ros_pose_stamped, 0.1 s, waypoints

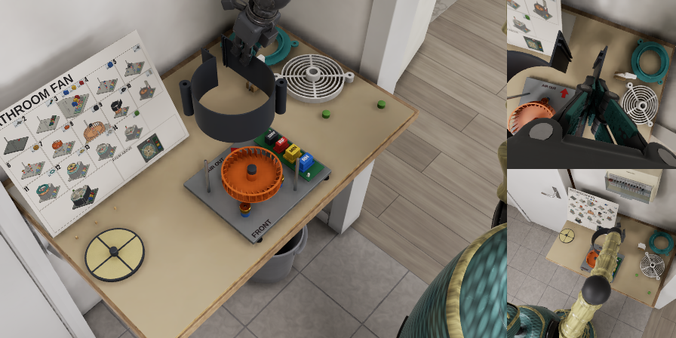R 742 -423 1126, 34 -9 -94, -25 -97 0, 3. Base. Camera 242 423 2008, 29 -52 -80, -87 -49 0
pose: {position: {x: 0.7425, y: -0.4228, z: 1.1261}, orientation: {x: 0.976, y: -0.124, z: 0.178, w: 0.025}}
gripper: {position: 0.0026}
base: {forward: 0.0000, left: 0.0000, turn_left: 0.000}

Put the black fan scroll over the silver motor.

pose: {position: {x: 0.6813, y: -0.3780, z: 1.1179}, orientation: {x: 0.977, y: -0.125, z: 0.174, w: 0.022}}
gripper: {position: 0.0000}
base: {forward: 0.0000, left: 0.0000, turn_left: -0.001}
